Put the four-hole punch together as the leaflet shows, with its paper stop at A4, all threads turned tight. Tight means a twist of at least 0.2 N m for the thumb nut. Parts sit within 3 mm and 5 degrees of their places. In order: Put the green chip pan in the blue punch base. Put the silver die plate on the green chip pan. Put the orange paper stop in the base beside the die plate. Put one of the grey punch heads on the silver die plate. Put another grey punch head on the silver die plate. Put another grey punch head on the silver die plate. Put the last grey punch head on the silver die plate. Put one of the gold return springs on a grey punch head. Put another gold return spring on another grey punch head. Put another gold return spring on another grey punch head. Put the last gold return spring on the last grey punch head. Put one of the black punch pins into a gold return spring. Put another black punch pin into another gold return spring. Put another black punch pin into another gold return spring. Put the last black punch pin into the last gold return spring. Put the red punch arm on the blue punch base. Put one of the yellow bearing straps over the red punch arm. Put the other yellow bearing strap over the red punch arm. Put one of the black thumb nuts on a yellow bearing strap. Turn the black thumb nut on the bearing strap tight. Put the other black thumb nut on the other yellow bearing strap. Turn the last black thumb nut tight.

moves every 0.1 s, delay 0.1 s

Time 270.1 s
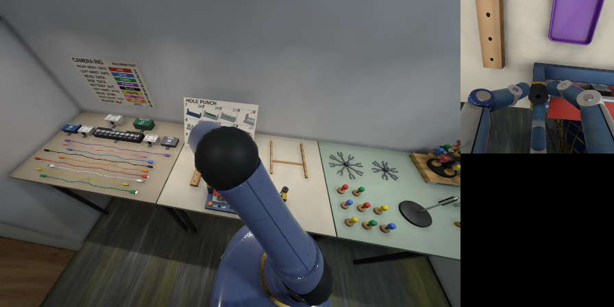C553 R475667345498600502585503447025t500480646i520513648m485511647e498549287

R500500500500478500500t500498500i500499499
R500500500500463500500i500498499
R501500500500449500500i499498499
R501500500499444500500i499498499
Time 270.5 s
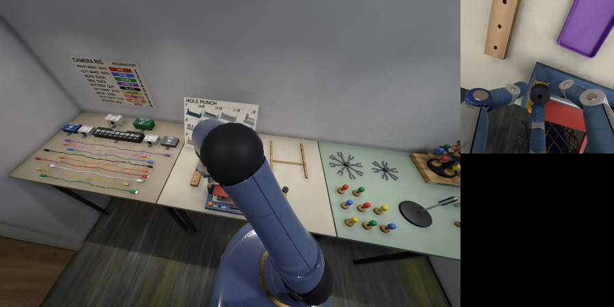C553 R474667345497600501600503496028t500478646i520512647m483511646e502548290

R501500500499443500500i499498499
R500500500500442500500m500501500
R500499501500442500500
R500499501500443500500i500501500
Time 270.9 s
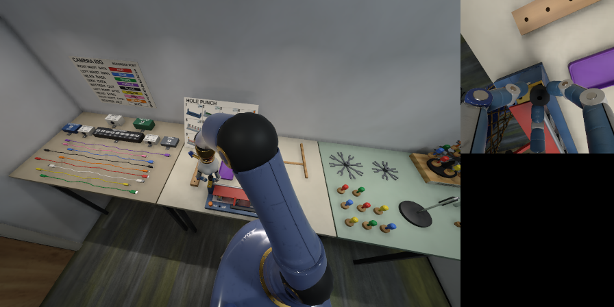C553 R474666345498600499569503573028t500478646i520511646m481511647e508548295

R500500501499443500500
R500501500499443500500m503500499
R500500500500442500500
R500500500500443500500
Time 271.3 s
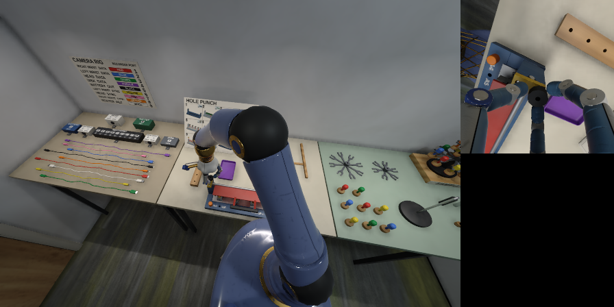C553 R475667345499600497501503600028t500478646i519511646m481512647e512549299

R500500500499443500500m503500499
R500500500499443500500m503499499
R500500500500442500500
R500500499500443500500
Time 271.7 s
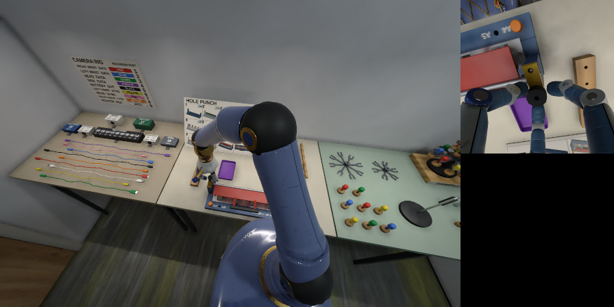C553 R474667345502600498418502558027t500478646i519511646m483512646e517550303

R500500499499443499500
R500500500499443499500
R500500499499443500500
R501500499500443500500m501500500
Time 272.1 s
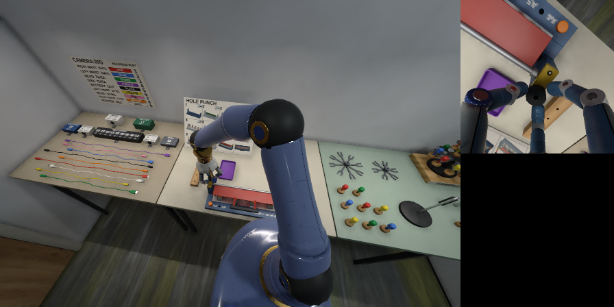C553 R474667345503600499401503487027t500478646i519511646m484511646e522551307

R501500500500443500500m499500500
R500500500499443500500t500501500
R500500500499442500500
R501500500500443500500m498501500
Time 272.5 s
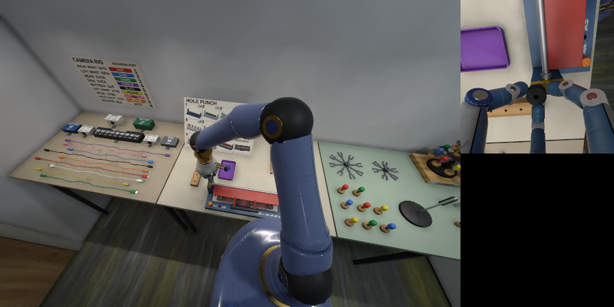C553 R474666345502600502444503417027t500478646i519511646m483511646e528553310

R501501499500443500500
R500500500499443500500t500499500
R500500500499447500500t500499500
R500500500500467500500
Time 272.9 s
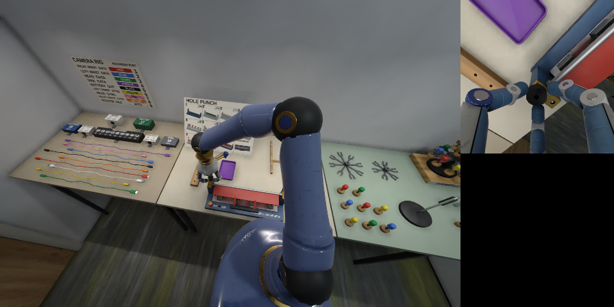C553 R475666345500600503534503406029t500478646i519512646m481512646e535556315

R500500500500488500500m499500500
R500500500500498500500i501500501m499500501
Rt500499501
Rt500501501i499499501m501499501
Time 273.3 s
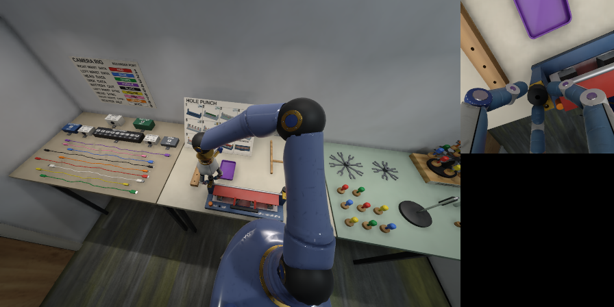C553 R475667345499600503544503410030t500477647i520512647m480512647e535556315

R500499500500501500500t500504500i495497500m504497500
R501499500500502500500t500506500m504497500
R501499500500503500500t500505500i495497500m505497500
R500499500500503500500t500500499i499500500m505497500
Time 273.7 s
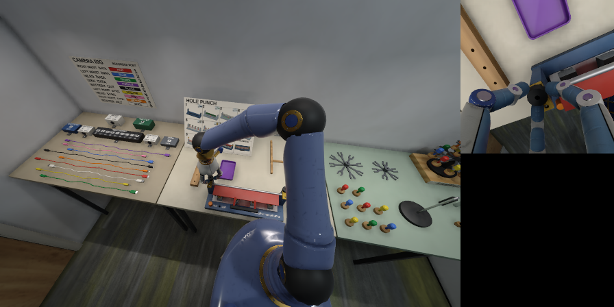C553 R475666345500600503542503409023t500480648i517510648m484510647e535556315

R500499500500506500500t500504498i495497497m504497498
R500500500500512500500t500509496i489494494m509494495
R500500500500524500500t500511496i487493493m510493493
R500499500500537500500m510493494
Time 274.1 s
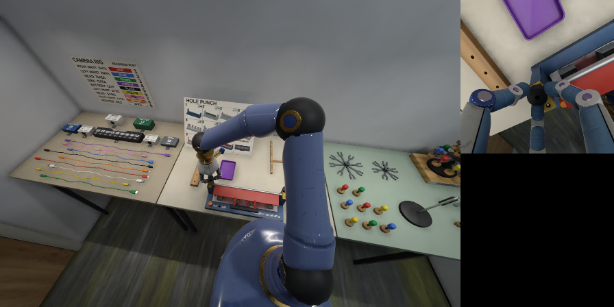C553 R475666345500600503523502403021t500481647i517509647m485510647e534555314

R500499500500547500500i487494494m511492494
R500499500500552500500t500510495i485493493m512491493
R500499500500555500500t500512495i484493492m513491492
R500498499500555500500i483492491m514490491
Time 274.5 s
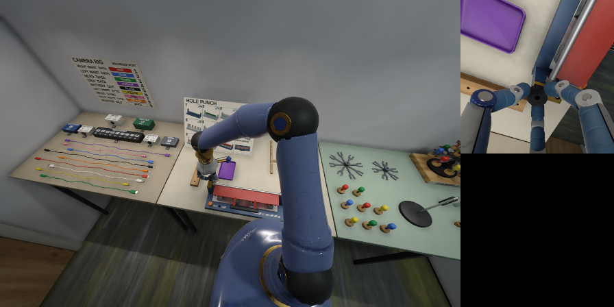C553 R475667345502600501442502418020t500482646i516509647m485510646e528553311

R500498499500555500500
R500499500500555500500i484493492
R500498500500555500500
R500498500500555500500
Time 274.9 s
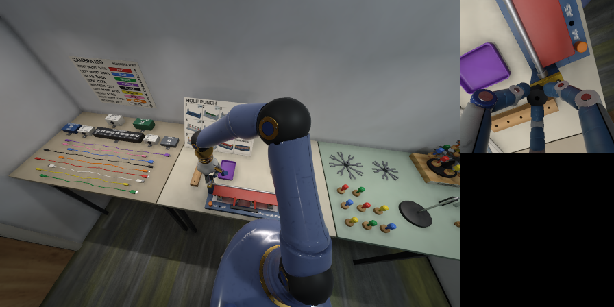C553 R475667345502600499403502477020t500482647i516509647m484509646e523551307

R500498500500554501500
R500498500500555501500
R500498499500555500500
R500498499500555500500
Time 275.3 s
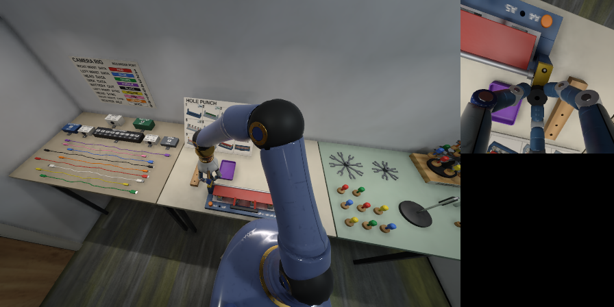C553 R475667345500600497422502563020t500482647i515509647m484509646e518549303

R500498499500555500500
R500498500500555501500
R500498500500555501500
R500498499500555500500
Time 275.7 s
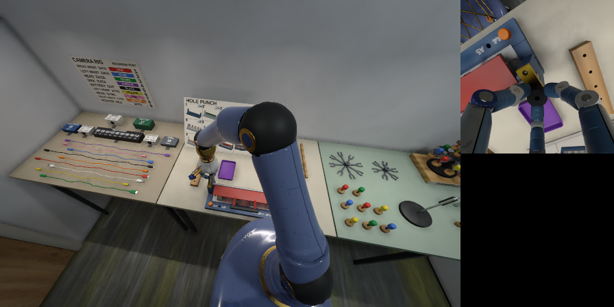C553 R475667345497600497483502599020t500482647i515509647m484509647e514548300

R500498499499555500500
R499498499499555500500
R500498499500554500500
R500498499500555500500
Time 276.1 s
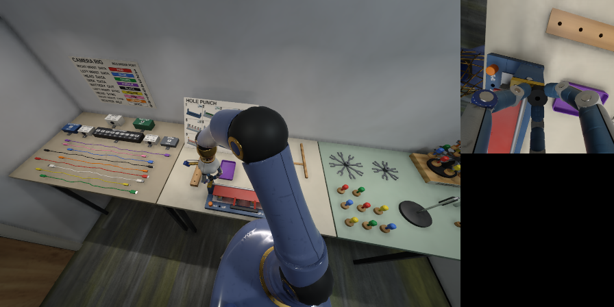C553 R475667345496600499568503573020t500483646i515510647m484510647e509548295

R499498499500555500500
R499498499500555500500
R499498499500555500500
R499498499500555500500
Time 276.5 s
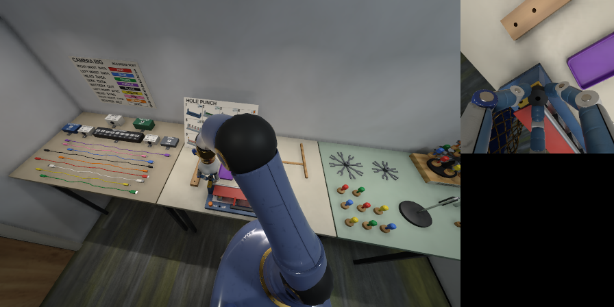C553 R475667345496600502600504500020t500483646i516510647m484510647e503548291

R499498499499555500500
R499498498499552500500
R499498498500532500500
R499498498500511500500
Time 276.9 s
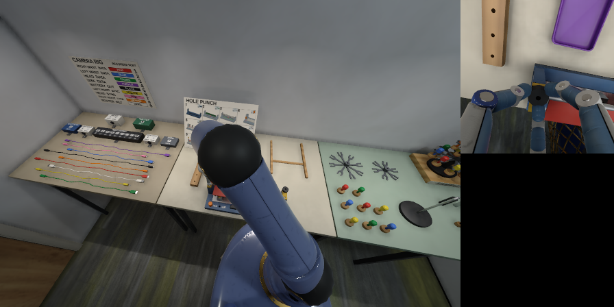C553 R475667345497600503583504445020t500483646i517509647m485511646e498549287

hold
hold
R500500499500500500500
Ri482493491m514488492
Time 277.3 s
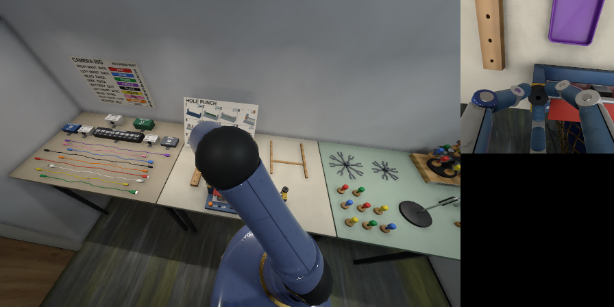C553 R475667345497600503582504442020t500483646i517509647m485511646e498549287

R500499499
hold
Rt500506497i489495495m509493495
R499498499500497500500t500501499i498499499m502499499
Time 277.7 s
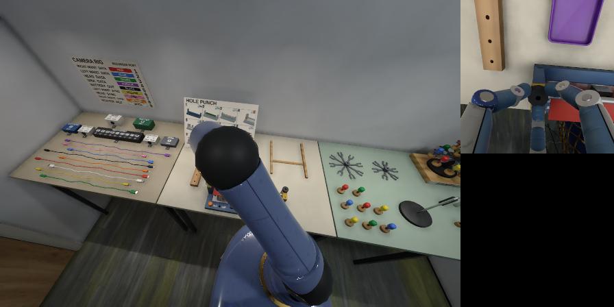C553 R475667345497600503582504443021t500482647i517510647m485510647e498549287

R499498498500496499500t500499500i501500500m500501500
R499498498500495499500t500499500i501500500m499501500
R499499499499492500500t500498500i501500500m498501500
R500499500499485500500t500498500i501500499m497501500
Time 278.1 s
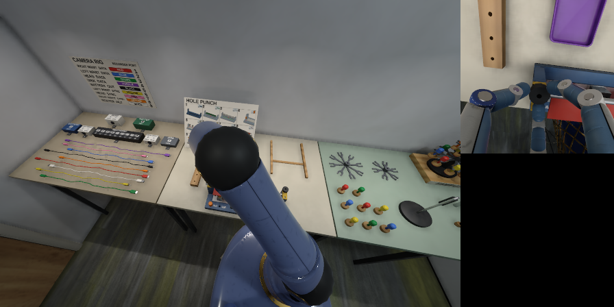C553 R475667345498600502587503451026t500480647i520511648m483512647e498549287

R501500500500473500500t500497500i501501499
R501500500500458500500
R501500500499448500500
R501500500499444500500t500499500m499500500
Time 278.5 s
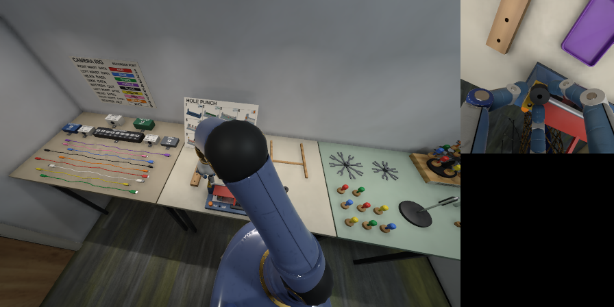C553 R475667345497600500599503513030t500478647i521512647m482512647e503548290

R500500500500443500500
R500500501500442500500t500499500i500499500m499500500
R500500501499442500500m499500500
R501500500499443500500
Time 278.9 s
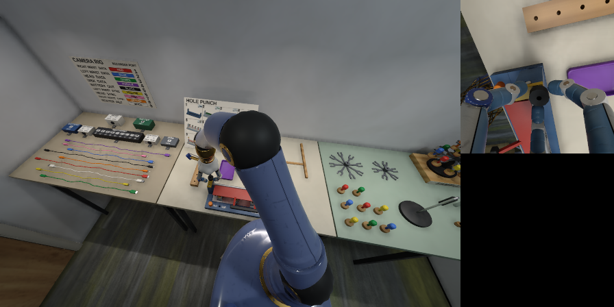C553 R475667345498600498563503578031t500477647i521512647m481512647e508548296

R501500500499443500500i499500500
R500499500499443500500
R500500500499443500500
R500500500499443500500
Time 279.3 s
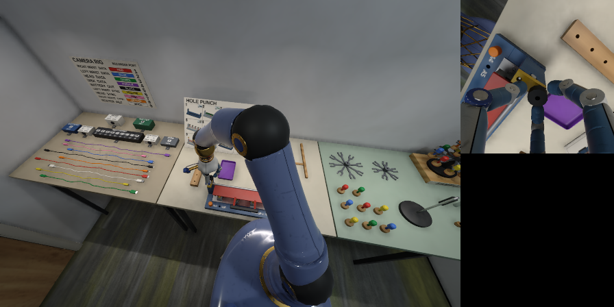C553 R475667345500600496483504599031t500477647i520512647m480512647e513549300

R500500500499443500500
R500500500499443500500
R500500500499443500500
R500500500499443500500
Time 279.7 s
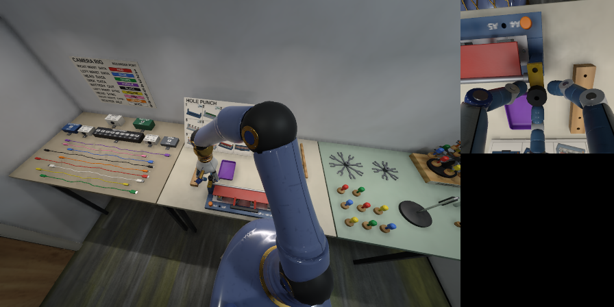C553 R475667345503600497410504543031t500477647i520512647m480512647e517550304

R500500500499443500500
R500500500500443500500
R500500500500443500500
R500500499499443500500
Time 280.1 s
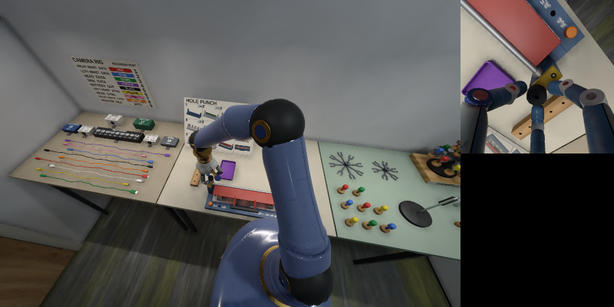C553 R475667345504600501408504460031t500477647i520512647m480512647e522551307

R501500499499443499500
R501500500499443499500
R500500500499443500500
R500500500499443500500
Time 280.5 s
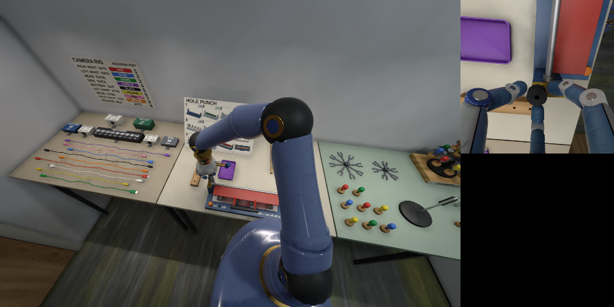C553 R475667345503600503470504405031t500477647i520512647m480512647e528553311

R501500499499443500500
R501500500499443500500
R501500500499452500500
R500500500500474500500
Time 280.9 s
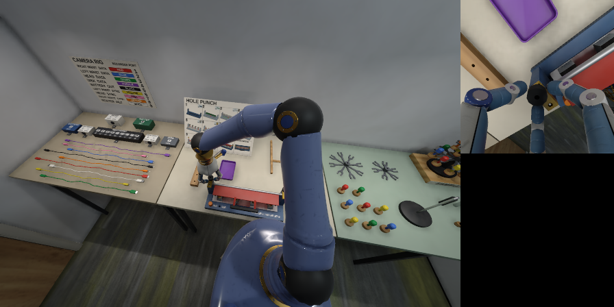C553 R475667345500600504538503407031t500477647i520512647m480512647e534556315

R500500499500492501500
R500500500
hold
R500500500500501500500t500505500i495497500m504497500
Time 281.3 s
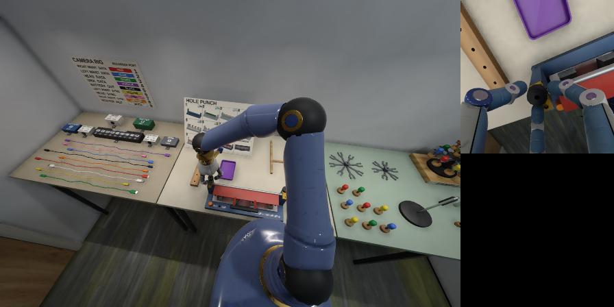C553 R475667345499600504544504410031t500477647i520512647m480512647e535556315

R500499500500502500500m505497500
R500499500500502500500t500506500i495497500m505497500
R500499500500502500500t500501499i498499499
R500499500500504500500t500505498i493496497m506496497
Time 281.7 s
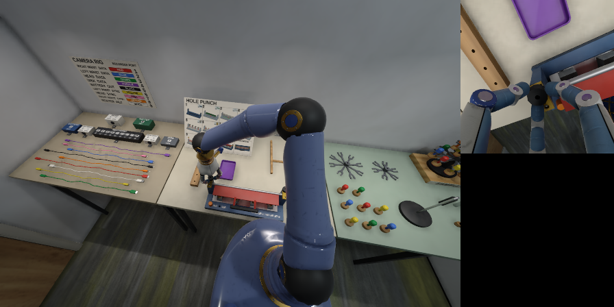C553 R475666345499600504542504409023t500480647i517510648m483510648e535556315

R501500500500508500500t500509495i487493493m511493493
R500500500500515500500t500513494i483490490m516490490
R500499500500528500500i484491491m515491491
R500498500500540500500
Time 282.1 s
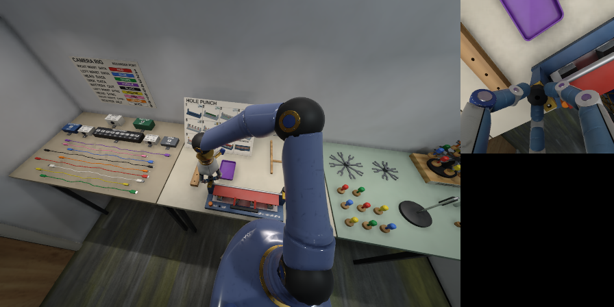C553 R475667345501600503511503401020t500482646i516509647m484509646e533555314

R500498500500549500500m514492492
R500498500500553500500
R500498500500555500500
R500498500500556500500
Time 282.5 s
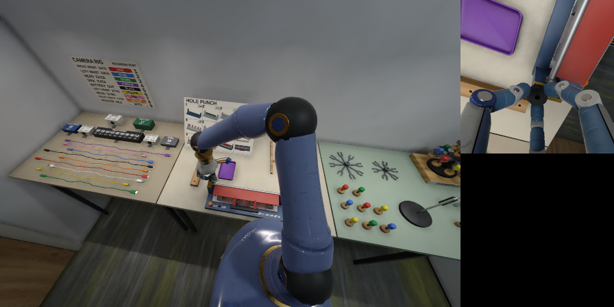C553 R475667345503600501437502422020t500482646i516509647m485509646e527553310

R500498500500555500500
R500498500500555500500
R500498500500555500500
R500498500500555500500
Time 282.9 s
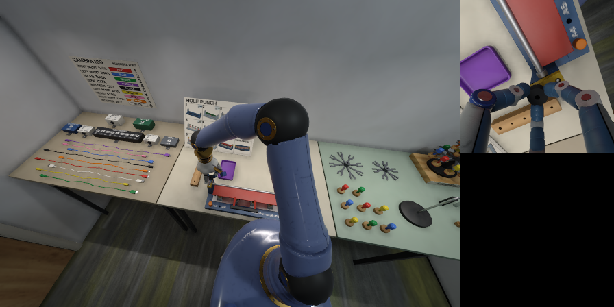C553 R475667345502600498400502492020t500482646i516509647m485509646e522551307

R500498499499555500500
R500498499499555500500
R500498499500555500500
R500498499500555500500
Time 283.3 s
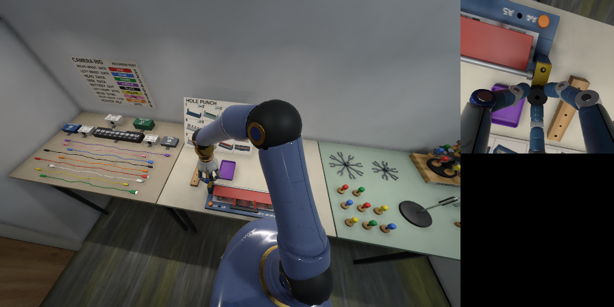C553 R475667345500600496427503568020t500482646i515509647m484509646e518550304

R500498499500555500500
R499498499500555500500
R499498499500555500500
R499498499500555500500
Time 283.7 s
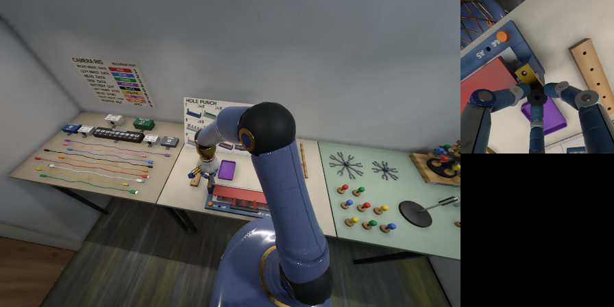C553 R475667345497600496489504599020t500482646i515509647m484509646e514549300

R499498499500555500500
R499498499500555500500i486490492m516493492
R499498499500555500500
R499498500500555500500
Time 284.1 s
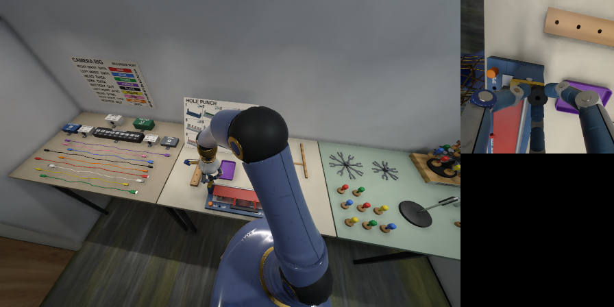C553 R475667345495600499573504568020t500482646i516509647m484510646e509548295

R499498500500555500500
R499498500500555500500
R499498500500555500500
R499498500500555500500
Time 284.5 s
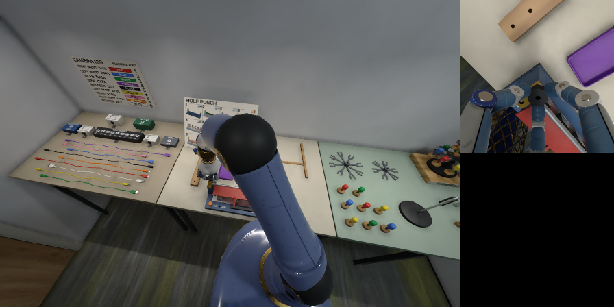C553 R475667345495600502600505504020t500483646i516509647m485511646e503548290

R499498500500555500500
R499497500500547500500t500510495i484490491m514490492
R499497500500526500500
hold
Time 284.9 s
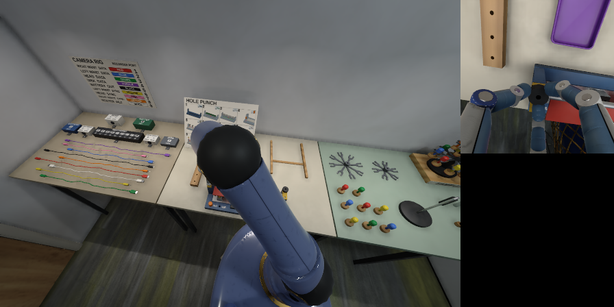C553 R475667345497600504582504443020t500483646i517509647m485510646e498549286

hold
R500500500500500500500
hold
Ri483491490
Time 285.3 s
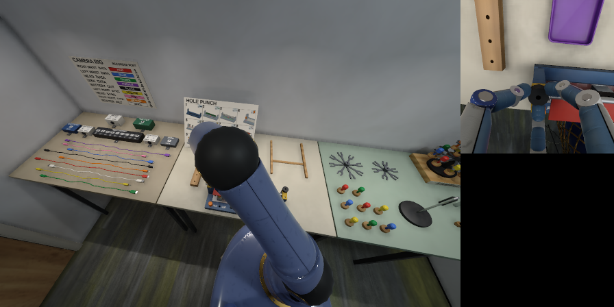C553 R475667345497600504581504442020t500483646i517509647m485510646e498549286

hold
Rt500510496i484492491m513491493
R500498500500498500500t500505498i492496497m506496497
R499497500500497500500t500499500i500500501m500501500
